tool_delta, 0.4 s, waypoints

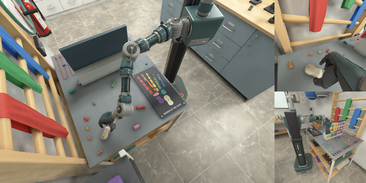R -207 824 199, -13 91 -39, -94 1 33, 30, tips 15 16 125, 15 78 125, 6 44 74, -10 40 66, -21 39 59. Base. Camera 1692, -2 88 48, 100 2 0

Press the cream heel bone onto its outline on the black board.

R495501512497501507501t500500500i500500500m500500500r500500500l500500500 B500500500
